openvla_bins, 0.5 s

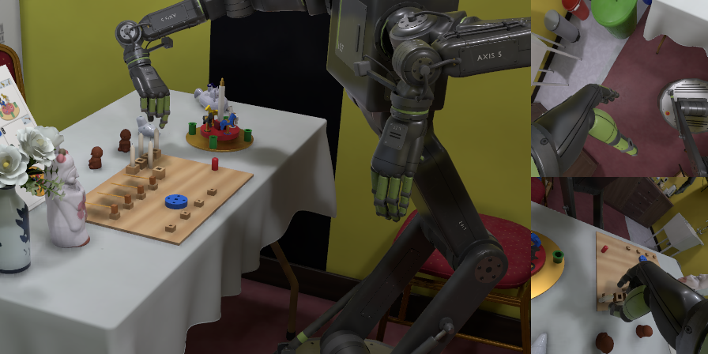R -276 -144 2236, -6 91 41, 62 35 -70, 22, tips 15 21 124, 15 73 125, 6 43 74, -10 40 66, -21 39 59. L 228 12 1492, 33 60 73, 58 -74 35, 96, tips 15 12 123, 21 -106 124, 4 -106 125, -13 -107 122, -28 -104 102. Base. Camera 1635, 6 -91 -41

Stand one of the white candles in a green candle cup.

126 154 141 128 128 128 33 128 131 128 128 122 128 128 128 128 128 128 128 128 128 128 128 128 128 128 128 128 255 128 128 128 128 128 128 128 128 128 128 128 128 128 128 128 128 128 128
